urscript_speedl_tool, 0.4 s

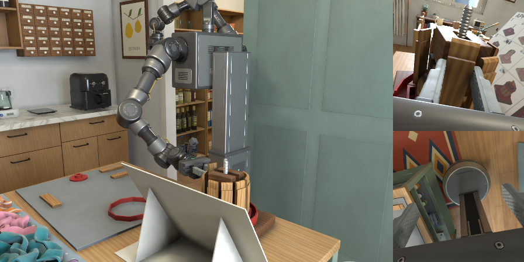R -230 41 2068, 0 100 0, 71 0 71, 110. L 46 403 1097, 57 0 -82, -82 0 -57, 33. Base. Camera 563, 0 22 97, 100 0 0

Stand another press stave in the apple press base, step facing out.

speedl(in_tool([0.000, 0.000, 0.000, 0.00, 0.00, 0.00]), a=5) # right
rq_move(0) # right
speedl(in_tool([-0.023, 0.000, -0.001, 0.00, 0.00, 0.00]), a=5) # left
rq_move(200) # left
set_base([0.000, 0.000, 0.000])
